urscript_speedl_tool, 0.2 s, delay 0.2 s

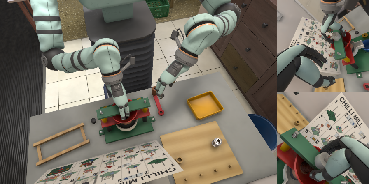R -67 554 278, 0 100 0, 26 0 -97, 46, tips 12 10 104, 18 69 106, 3 69 105. L 77 484 311, 0 100 -1, 71 0 71, 38, tips 13 -14 105, 18 -65 106, 4 -65 105. Base. Camera 734, -2 85 53, 100 3 0

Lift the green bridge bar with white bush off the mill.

speedl(in_tool([0.000, 0.000, 0.000, 0.00, 0.00, 0.00]), a=5) # right
rq_move(150) # right
set_thumb([0.000, 0.000, 0.000]) # right
set_index([0.000, -0.013, 0.000]) # right
set_middle([0.000, -0.011, 0.000]) # right
speedl(in_tool([0.000, 0.000, 0.000, 0.00, 0.00, 0.00]), a=5) # left
rq_move(157) # left
set_thumb([0.000, 0.000, 0.000]) # left
set_index([0.000, 0.000, 0.000]) # left
set_middle([0.000, 0.005, 0.000]) # left
set_base([0.000, 0.000, 0.00])
